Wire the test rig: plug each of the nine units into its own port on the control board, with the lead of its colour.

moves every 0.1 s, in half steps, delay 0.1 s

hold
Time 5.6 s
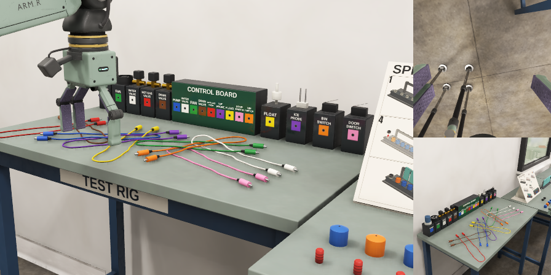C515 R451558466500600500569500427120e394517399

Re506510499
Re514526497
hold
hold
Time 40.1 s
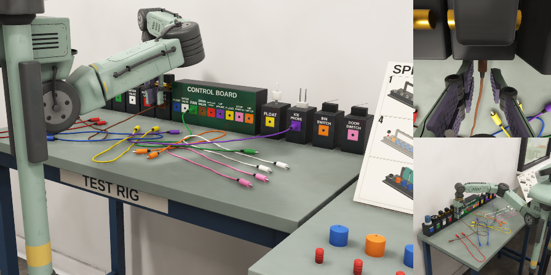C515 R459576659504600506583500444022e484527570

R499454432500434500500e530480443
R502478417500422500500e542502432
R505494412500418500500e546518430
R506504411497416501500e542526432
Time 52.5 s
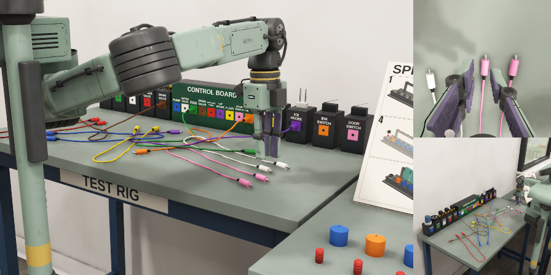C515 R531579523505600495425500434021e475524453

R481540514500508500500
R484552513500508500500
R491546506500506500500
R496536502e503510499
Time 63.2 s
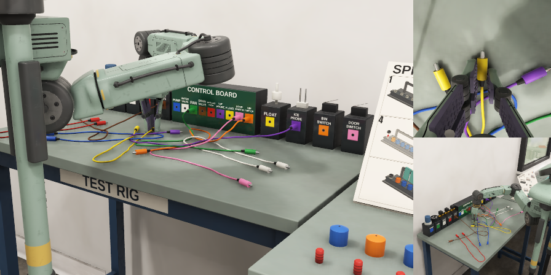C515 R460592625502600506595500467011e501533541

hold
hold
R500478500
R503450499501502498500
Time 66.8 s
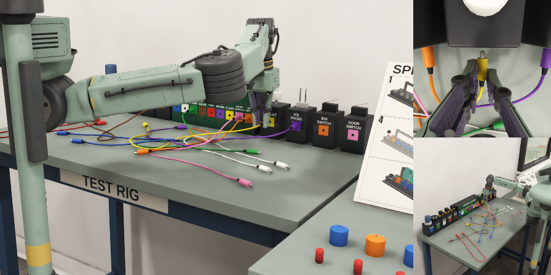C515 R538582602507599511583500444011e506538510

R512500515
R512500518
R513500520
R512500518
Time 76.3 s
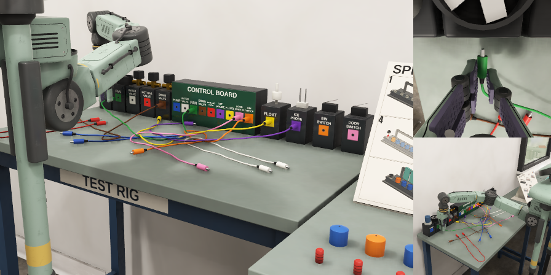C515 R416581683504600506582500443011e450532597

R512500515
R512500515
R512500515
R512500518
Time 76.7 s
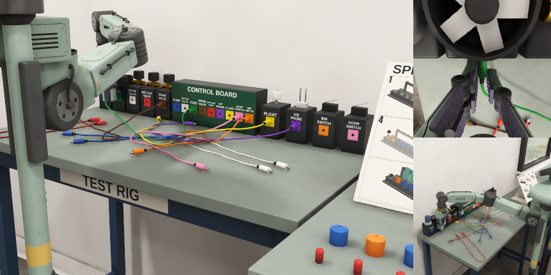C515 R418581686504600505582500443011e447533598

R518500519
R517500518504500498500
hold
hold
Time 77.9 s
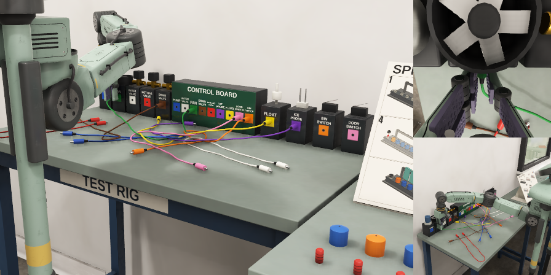C515 R419581687504600506583500444011e446533599

R500500500
hold
hold
hold
hold
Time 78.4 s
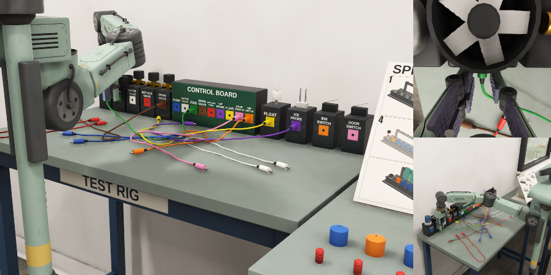C515 R419581687504600506583500444021e446533599

hold
R498478496500500500505
R496456488e500470493
R502438475500498500500
R518434462500496500500
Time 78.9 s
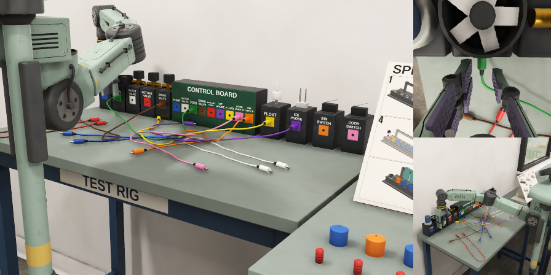C515 R419575685504600506583500444026e446531598

R547456440500494500500
R571482422500490500500e608480434
R586502413499488502500e614488422
R586512413499488502500e603498420
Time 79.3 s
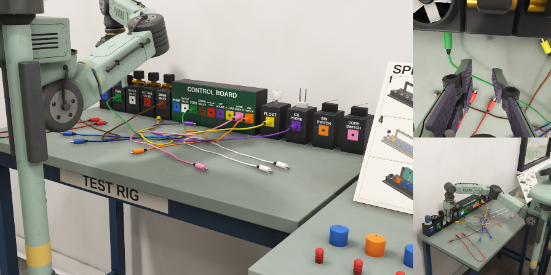C515 R430567671504600507586500449026e462524588

R587516411497488501500e595504414
R588518414497488501500e583508414
R586528417497488501500e574514412
R576536425497488501500e563520419
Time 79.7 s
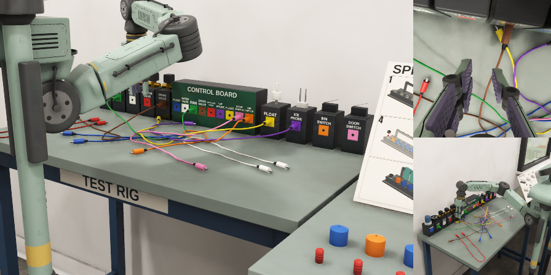C515 R449571653503600507590500457026e483524570

R550540449497492501500e541520445
R526540474
R511526491
R504510498
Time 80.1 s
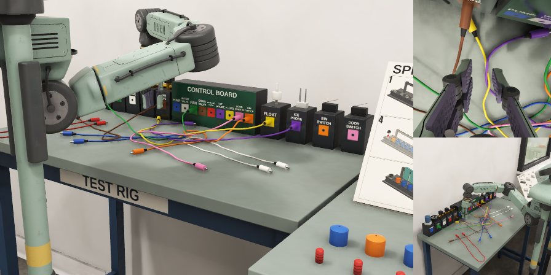C515 R459579643503600507592500461026e493528557

R500500500500500500500
hold
R501502498500498500495
R501512491497496501500
R501524484493496503500
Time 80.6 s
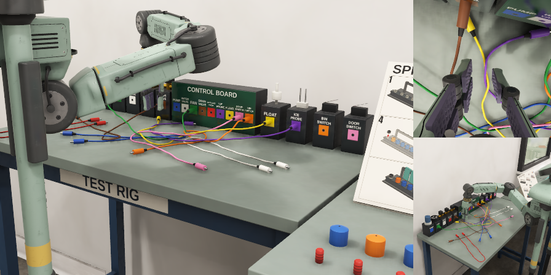C515 R459579643503600507592500462026e494529557

R499542483491494503500
R500554486491492503500
R501548491
R501536496e505512496
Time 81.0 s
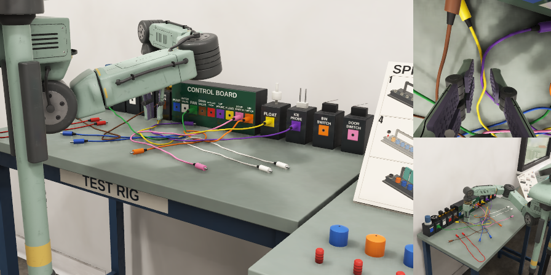C515 R459588640500600501594500466021e495534557

R500518500
hold
hold
R500502500500500500479
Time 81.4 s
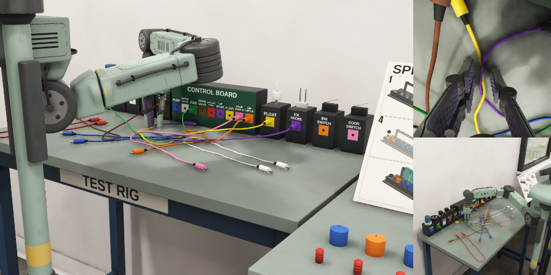C515 R460593639500600500594500467021e496536557

hold
hold
hold
hold
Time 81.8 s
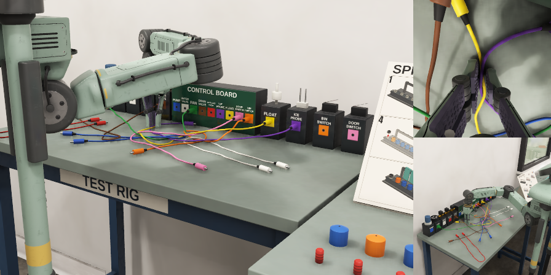C515 R459593639500600500594500467006e496536557

hold
hold
hold
hold
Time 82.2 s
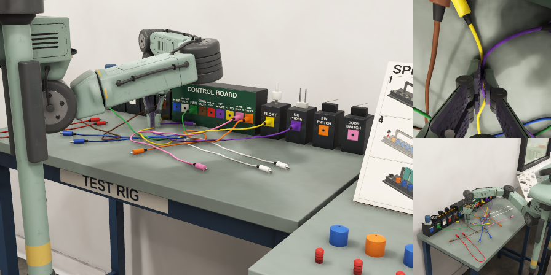C515 R460593639500600500594500467003e496536557

hold
R499488494
R497476486
R493480464
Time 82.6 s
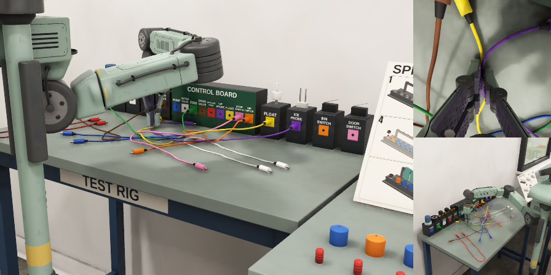C515 R459591638500600500594500467003e496535556

R488488442
R486496434e520492448
R485502432e517492449
R489510452
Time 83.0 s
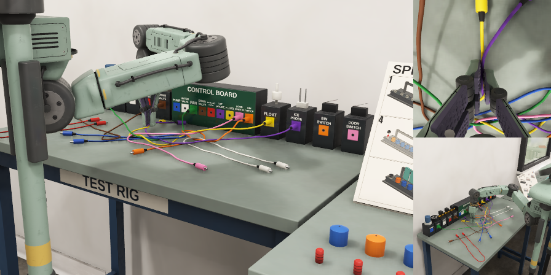C515 R457589626501600501594500467003e499533548

R494518472
R498514489
hold
hold
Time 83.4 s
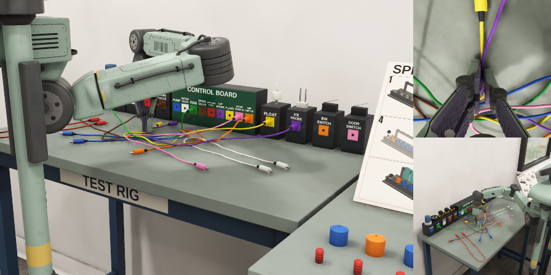C515 R456592621500600500594500467003e501534542

hold
R500500500500500500517
hold
hold
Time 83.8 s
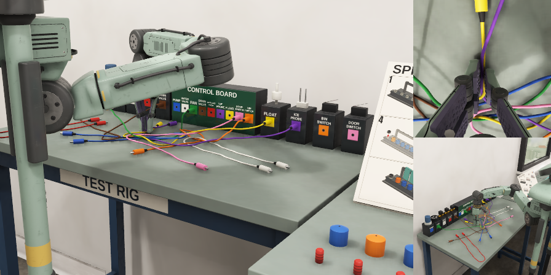C515 R456592621500600500594500467008e501534542

hold
hold
hold
hold
hold
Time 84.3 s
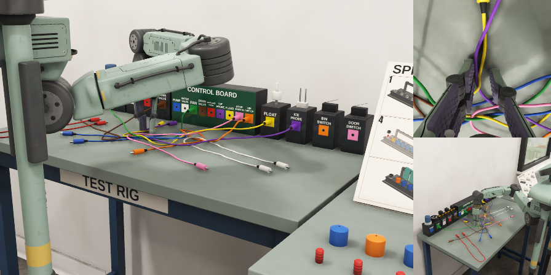C515 R456592621500600500594500467020e501534542

R500476500
R502450501500502500500
R509432511503508499500
R518426527506516499500e487460506
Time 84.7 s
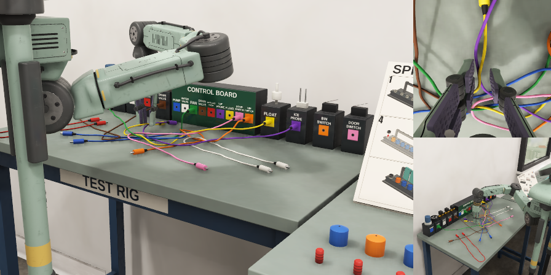C515 R456584621500600500594500465020e501532542

R539440557507526497500e483466522
R558466583508532496500e480478537
R567490594508536496500e479494551
R567508592509534494500e480502549
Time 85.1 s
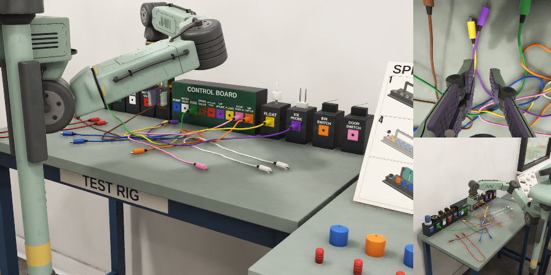C515 R466573635503600505585500447020e497525547

R545528563508524496500
R523536534505514496500
R510526514
hold
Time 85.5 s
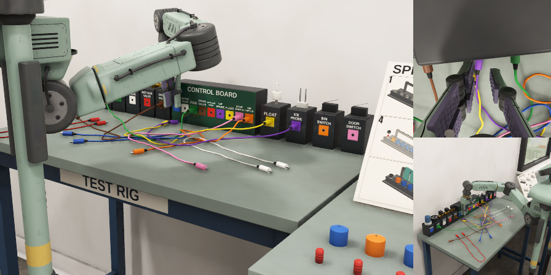C515 R474579647506599508575500434020e494528555

R500502500503500499500
hold
hold
R499508490503506495497
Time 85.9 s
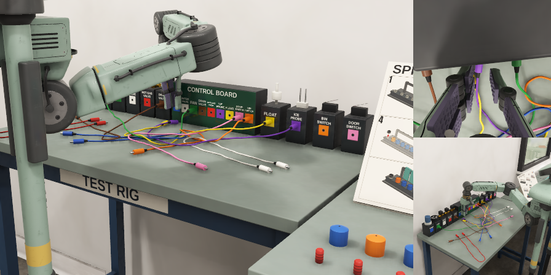C515 R474579647507599509575501434020e494528555

R499518480509512489500
R501528477513516484500
R502538479513518484500
R499538487508512491500e507498483
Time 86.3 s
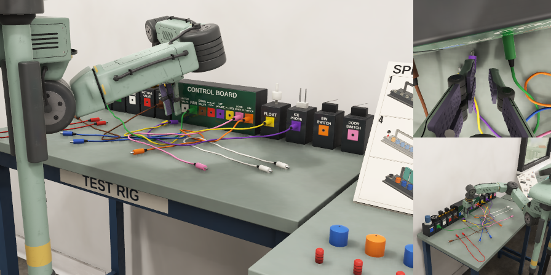C515 R474584643517597515568500427017e496528550

R498530496
R495516504
R491506511
R488500514
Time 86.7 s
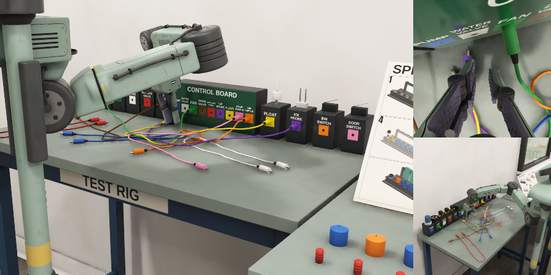C515 R473589643520597517566500424017e497528549

R490500512
R490500512499500502500
R491502511498500503500
R495504508493500507500
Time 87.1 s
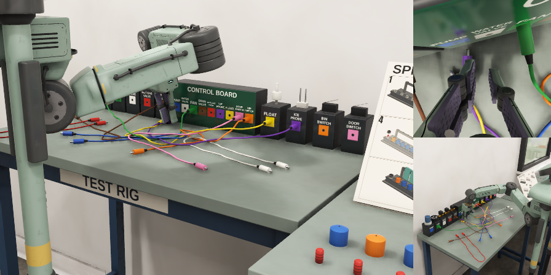C515 R471589646519597516566500424017e496529552

R499508504490500512500
R502512501495500516500
R501514498502500516500
hold
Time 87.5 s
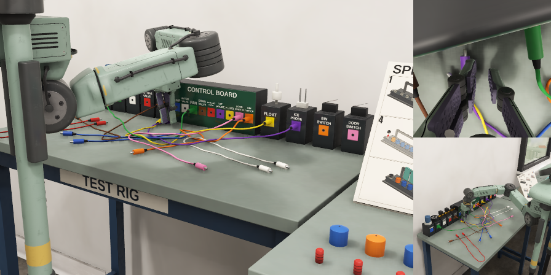C515 R471591646510599512565503424017e496532555

hold
hold
hold
hold
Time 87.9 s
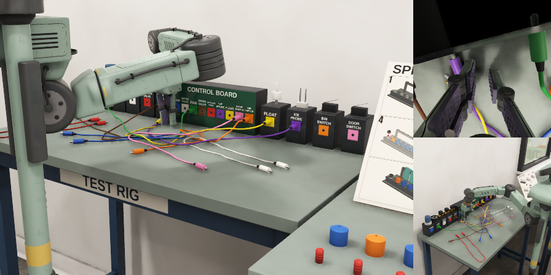C515 R471592646507599513565505425018e497534553

hold
hold
R500478500499498502506
R496454495499496502500e495474497
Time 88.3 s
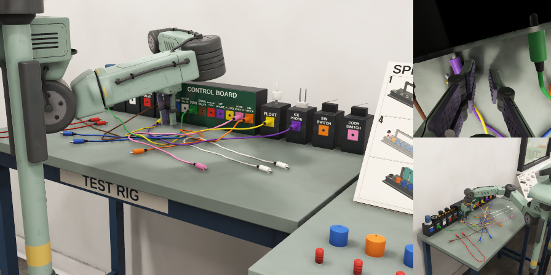C515 R471591646507599513566505425017e497534553

R482436483497484501500e494464491
R468432469496466499500e496468488
R448454451493450500500e501482484
R436480441490444501500e505492482
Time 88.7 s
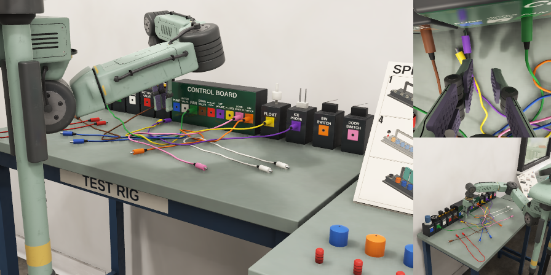C515 R466578641505599511578503438023e496528551

R445496449491454499500
R459498464494468498500
R477500480496484499500
hold
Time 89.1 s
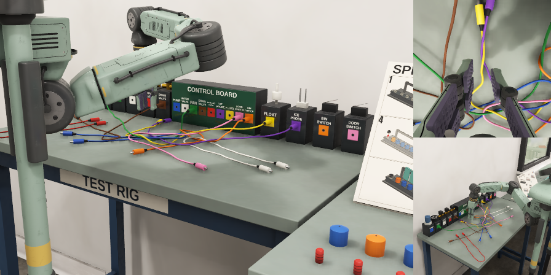C515 R455576631503600508593500464023e497527548

R500502500499500502500
hold
R499502497499502502494
R497506491499512502500
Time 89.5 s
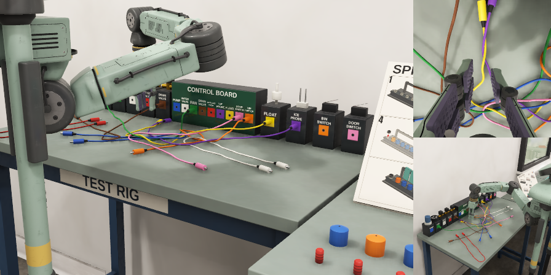C515 R455577631503600507594500465023e497527548

R492514483497524501500
R485526471493540503500
R483534465492552504500e504496486
R487542470494546506500e504498486
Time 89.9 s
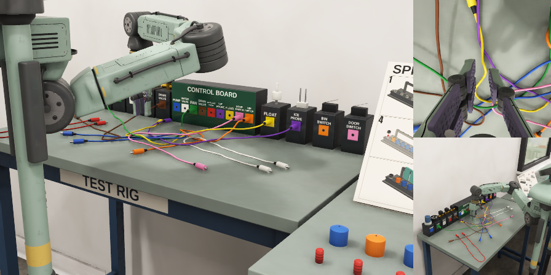C515 R452581626502600503583500444017e498527547

R492546480495534504500
R496542492499520502500
R498534499
R500518500
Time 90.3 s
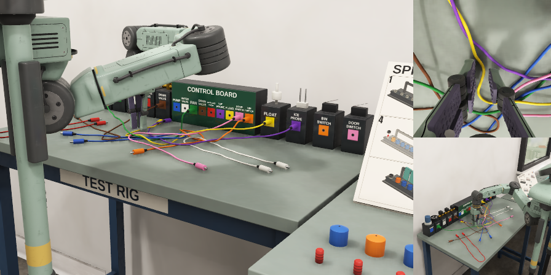C515 R451590622500600500569500427017e499528545

hold
hold
R500500500500500500482
hold
hold
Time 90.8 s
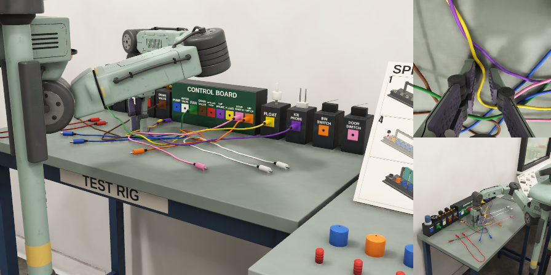C515 R451592622500600500569500427017e499530545

hold
hold
hold
hold
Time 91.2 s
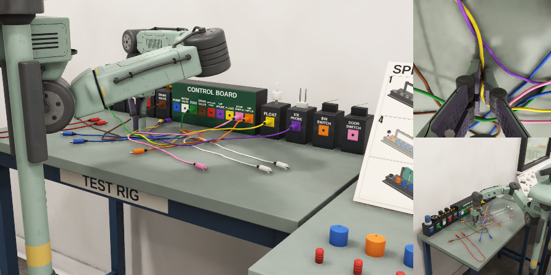C515 R451592622500600500569500427003e499530546

hold
hold
hold
hold
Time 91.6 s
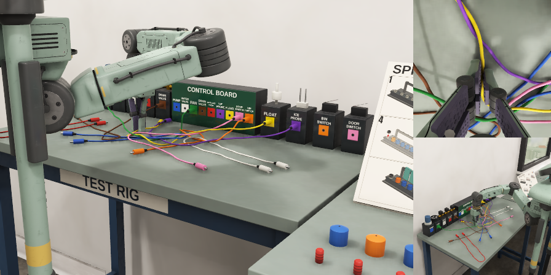C515 R451592622500600500569500427002e499530546

hold
hold
hold
hold
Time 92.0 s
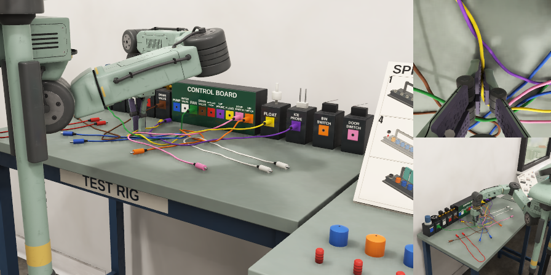C515 R451592622500600500569500427002e499530546

R500488500500498500500
R501476498500494500500
R509468489500476500500
R518468480500456500500
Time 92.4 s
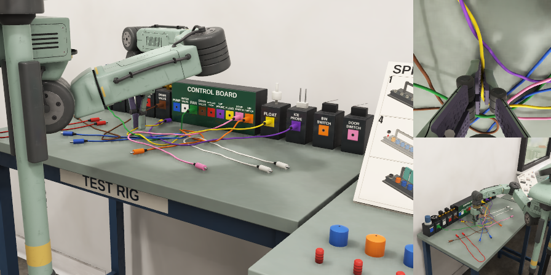C515 R451589622500600501570500429002e499529545

R526480472499444502500e512508467
R530492465497438501500e514510461
R533500462498438499500
R533500462500438500500
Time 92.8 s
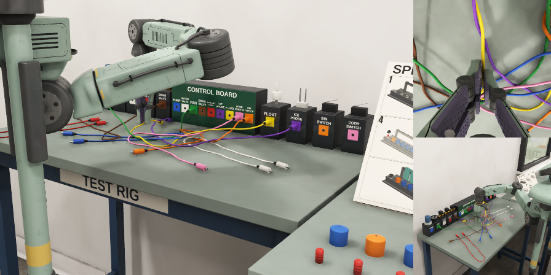C515 R455585617499600500590501456002e501530538

R533502462500440500500
R530502465498444499500e510516459
R524502470498456499500
R518502480498470499500
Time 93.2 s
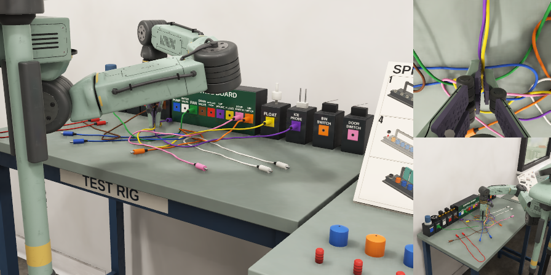C515 R463585608500600500600500506002e505536528

R509502489500486500500
R502500497500496500500
hold
hold
